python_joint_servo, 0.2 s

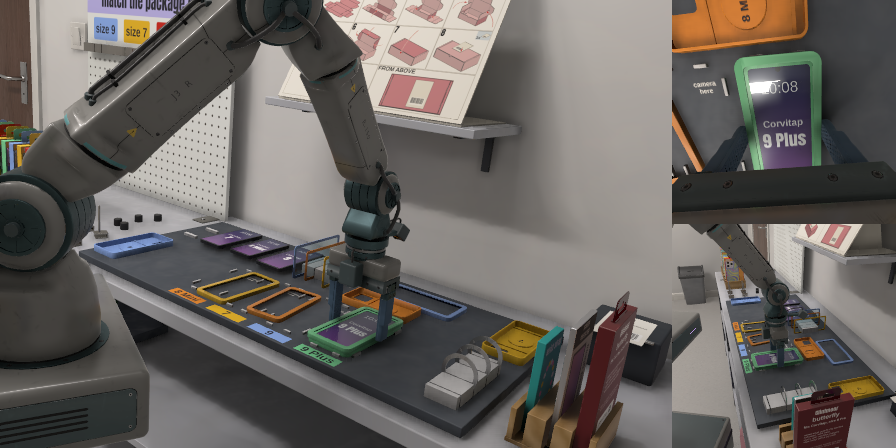R joints 24 38 31 112 -31 37 3, 532 3 800, 1 1 -100, 41 -91 0, 84. Torso joints 454. Base. Camera 15 -801 1223, 48 84 -26, 88 -47 9
arm.servo_j([0.425, 0.671, 0.542, 1.963, -0.548, 0.642, 0.045])
arm.gripper.move(0.084)
torso.move(0.454)
base.move(0.000, 0.000, 0.000)

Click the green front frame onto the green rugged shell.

arm.gripper.move(0.099)
